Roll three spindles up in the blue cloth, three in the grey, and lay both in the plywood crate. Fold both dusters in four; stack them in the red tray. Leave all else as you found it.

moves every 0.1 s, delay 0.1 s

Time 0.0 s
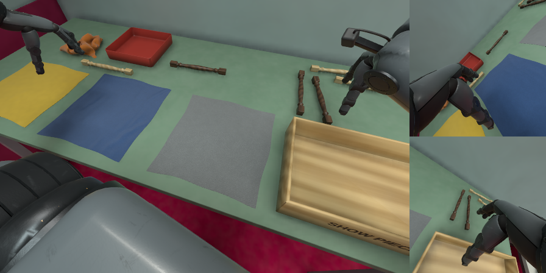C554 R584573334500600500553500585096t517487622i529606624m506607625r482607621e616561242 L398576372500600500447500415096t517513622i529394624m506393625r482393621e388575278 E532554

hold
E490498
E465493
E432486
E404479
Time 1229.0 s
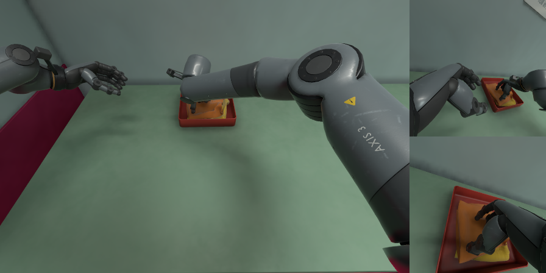C549 R493622399483598494541512591039t517508624i527584625m506544575r487540567e546541311 L434583374582558501501500400044t517484623i526423625m506423624r485423621e376546261 E500549

hold
R500500500
hold
hold
R501501500 L500499500
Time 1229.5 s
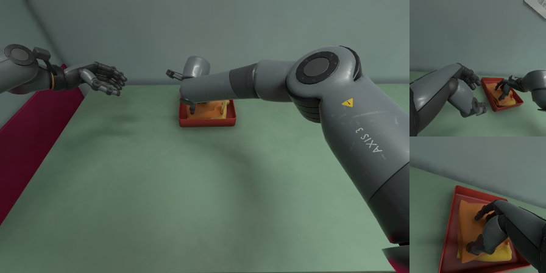C549 R492622399482598495541512590039t517508624i527584625m506544575r487540567e546542311 L433583374582558501501500400044t517484623i526423625m506423624r485423621e376546261 E500549

R501502500
R500503500
R500503500
R500502500
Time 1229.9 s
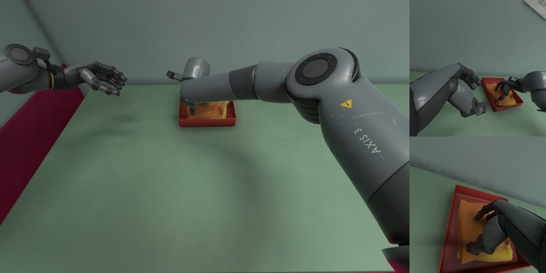C549 R492623399482598495541512590039t517508624i527584625m506544575r487540567e545542311 L433583374582558501501500400044t517484623i526423625m506423624r485423621e376546261 E500549

R500502500
R500502499
R500502499
R500501500
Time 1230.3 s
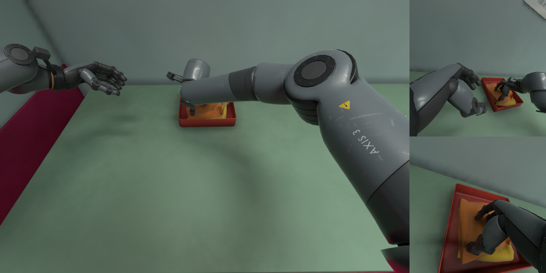C549 R492624399482598495541512590039t517508624i527584625m506544575r487540567e545543311 L433583374582558501501500400044t517484623i526423625m506423624r485423621e376546261 E500549

R500501500
R500501500
R500502500
hold
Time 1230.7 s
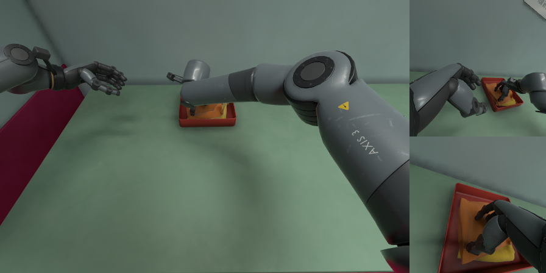C549 R492625399482598495541512590039t517508624i527583625m506544575r487540567e545544311 L433583374582558501501500400044t517484623i526423625m506423624r485423621e376546261 E500549

R500501500
R500501500
R500502499i500501500
R500500500
hold
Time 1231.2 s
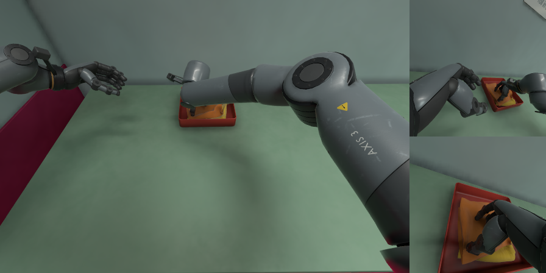C549 R492625399482598495541512590039t517508624i527584625m506544575r487540567e545544311 L433583374582558501501500400044t517484623i526423625m506423624r485423621e376546261 E500549

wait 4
Rt500499500
Rt500503500i500496500m500500499r500500499
R501500501t500508500i499491500m500500497r500500497
R501501503t500510499i499490499
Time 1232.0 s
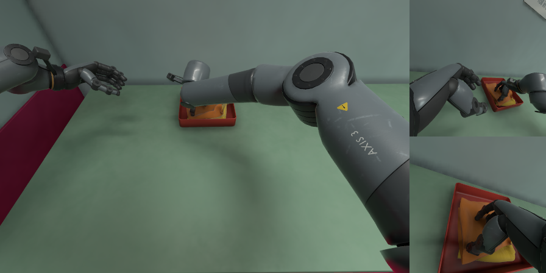C549 R492625399482598495541512590037t517509624i527582625m506544574r487541566e545544311 L433583374582558501501500400044t517484623i526423625m506423624r485423621e376546261 E500549

R501501504m500500497r500500497
R501500504i499496499m500500497r500500497
R501500503i500498500m500500497r500500497
R501500503m500500497
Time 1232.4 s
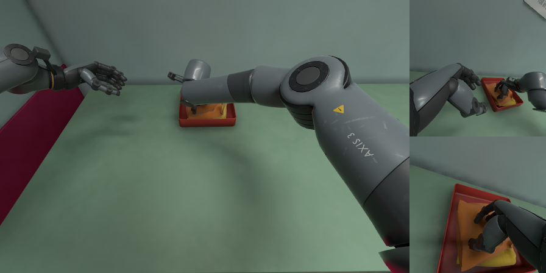C549 R493625400482598495541512590024t517518623i526573624m506544570r487541562e544545311 L433583374582558501501500400044t517484623i526423625m506423624r485423621e376546261 E500549

R501500504m500500499r500501499
R501500505m500500501r500500501
R501500504m500500502r500500502
R501499504t500500501m500500502
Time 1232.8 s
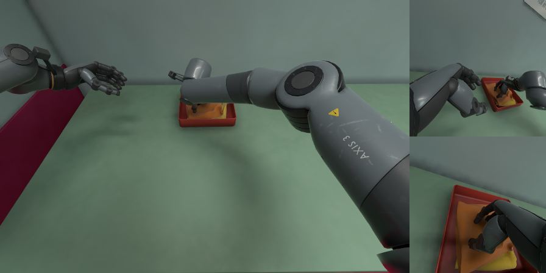C549 R493626402482598495541512590023t517518623i526572624m506544569r487541562e543547311 L433583374582558501501500400044t517484623i526423625m506423624r485423621e376546261 E500549

R501500504m500500502r500500502
R501500502t500499501i500504501m500500505r500499504
Rt500493500i501510501m500500504
Rt500490500i501514501
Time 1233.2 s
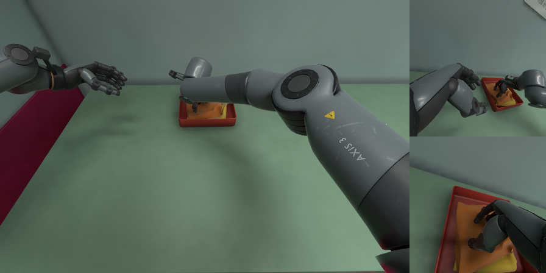C549 R494625403482598495541512590025t517518624i526574625m506544574r487540565e542549311 L433583374582558501501500400044t517484623i526423625m506423624r485423621e376546261 E500549

Ri501513500
Rt500496500i501510499
hold
hold
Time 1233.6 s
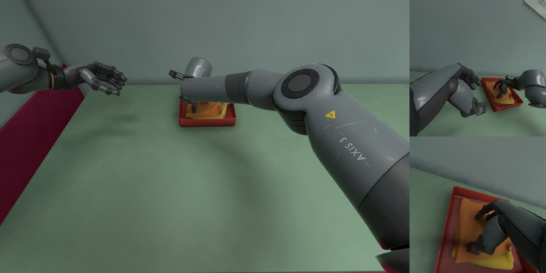C549 R494625403482598495541512590040t517509624i527588625m506544575r487540566e542548311 L433583374582558501501500400044t517484623i526423625m506423624r485423621e376546261 E500549

Ri500501500
hold
Ri500499500
R500499500i500498500
R500498500i500497500
R500496500i500497501
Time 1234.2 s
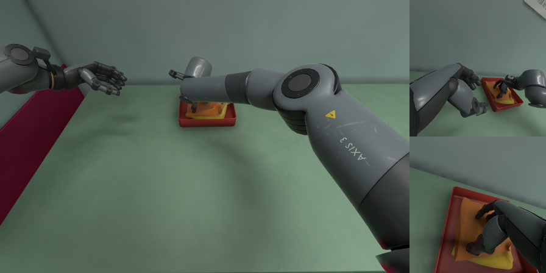C549 R494625403482598495541512590041t517509624i527588624m506544575r487540566e542548311 L433583374582558501501500400044t517484623i526423625m506423624r485423621e376546261 E500549

R500493500i500497501
R500492499i500498500
R499493496501501499500
R497494494502501499500
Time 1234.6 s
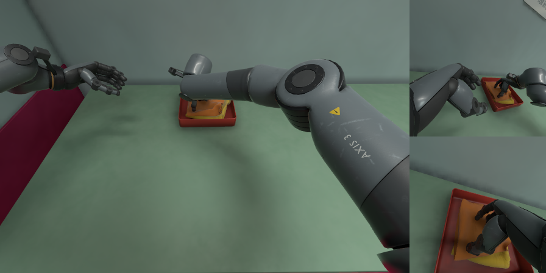C549 R494622403482598495541512590039t517509624i527584625m506544575r487540566e543547311 L433583374582558501501500400044t517484623i526423625m506423624r485423621e376546261 E500549

R495496492503501499500
R495497490503502498500
R494498488503502498500
R494499487503502498500e499488499
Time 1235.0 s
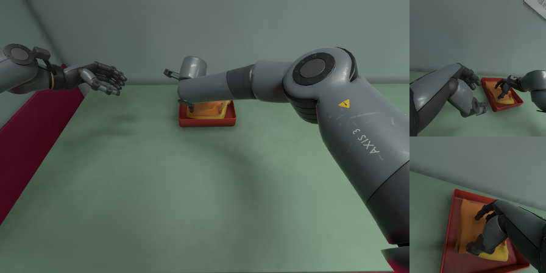C549 R492621399485599500544507590039t517509624i527584625m506544575r487540566e544542311 L433583374582558501501500400044t517484623i526423625m506423624r485423621e376546261 E500549

R495499488503501498500
R495499489503501499500
R497499492503501499500
R498499494502501499500
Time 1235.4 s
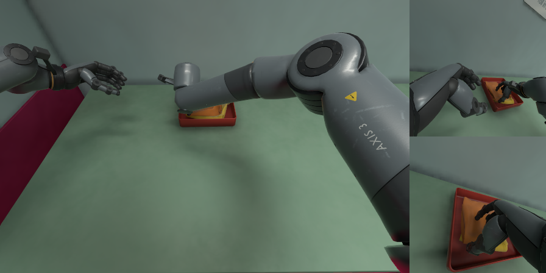C549 R489620395487599505546501589039t517509624i527584625m506544575r487540566e545537311 L433583374582558501501500400044t517484623i526423625m506423624r485423621e376546261 E500549

R498499497
hold
hold
R500500499
hold
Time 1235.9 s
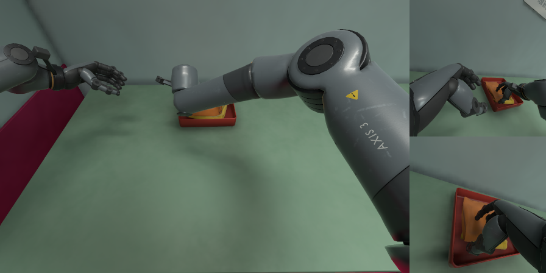C549 R489620394488599506546500589039t517509624i527584625m506544575r487540566e545536310 L433583374582558501501500400044t517484623i526423625m506423624r485423621e376546261 E500549

R500500500
Rt500502500i500496500
hold
R499500499502500499500t500502500
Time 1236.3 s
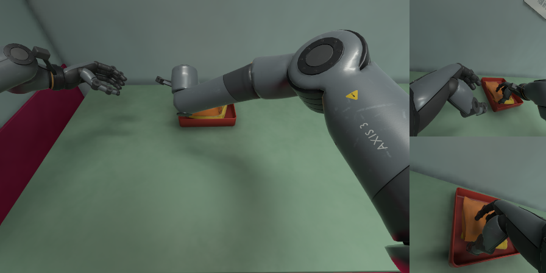C549 R489620394488599506546500589037t517509624i527582625m506544575r487540566e544537310 L433583374582558501501500400044t517484623i526423625m506423624r485423621e376546261 E500549

R498501498503499498500t500502500
R498501498504499498500i500496500
R498501499505499498500t500499500i500499500
R497501498505499498500t500501500i500498500
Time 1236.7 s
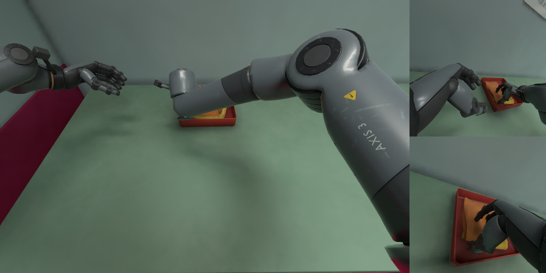C549 R488620393490599511545494589033t517511624i526579625m506544575r487540566e544536310 L433583374582558501501500400044t517484623i526423625m506423624r485423621e376546261 E500549

R497501498506499497500i500502500
R498501498506499497500
R497502498505499498500
R497502498504499498500
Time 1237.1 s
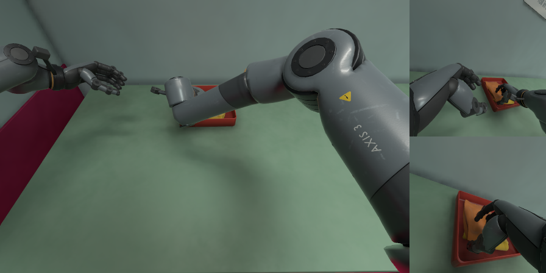C549 R487621393494598519543485589033t517512624i527580625m506544575r487540566e543536310 L433583374582558501501500400044t517484623i526423625m506423624r485423621e376546261 E500549

R499503499504499498500
R499503500503500498500
R500503500502500499500e494499499
R500504500e496499499
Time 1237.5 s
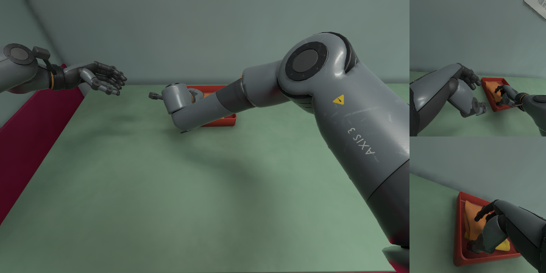C549 R486622392497597524542479588033t517512624i527580625m506544575r487540566e541537310 L433583374582558501501500400044t517484623i526423625m506423624r485423621e376546261 E500549

R500504499e497503501
R500504500e499503500
R500503500501500499500e498503500
R500503500
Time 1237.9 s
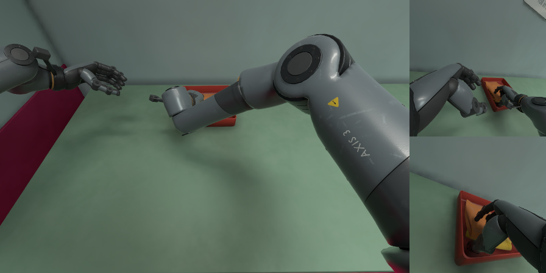C549 R486624393497597525542479588033t517512624i527580625m506544575r487540566e540537310 L433583374582558501501500400044t517484623i526423625m506423624r485423621e376546261 E500549

hold
R501501500
hold
hold
hold
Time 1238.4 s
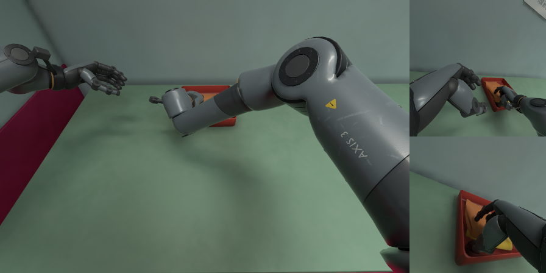C549 R486625393497597526542478588033t517512624i527580625m506544575r487540566e539538310 L433583374582558501501500400044t517484623i526423625m506423624r485423621e376546261 E500549

hold
R500501499
R500502500
R500503500
R500502500
R500501500
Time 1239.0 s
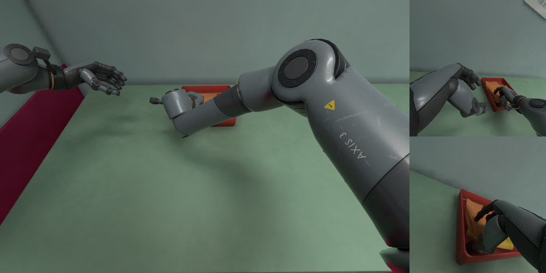C549 R486626393497597526542478588033t517512624i527580625m506544575r487540566e539539310 L433583374582558501501500400044t517484623i526423625m506423624r485423621e376546261 E500549

R500501500
hold
R500500500
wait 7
R501500500500500501500
R501500501499501501500t500501499
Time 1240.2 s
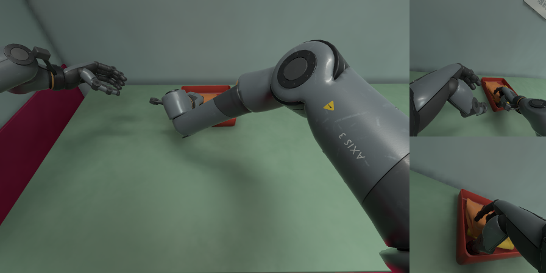C549 R486626393497597526542478588033t517512624i527580625m506544575r487540566e539539310 L433583374582558501501500400044t517484623i526423625m506423624r485423621e376546261 E500549

R502500502498501501500
R502500502498500501500t499500500
R502500502498500501500t500499500
R502500502497501502500
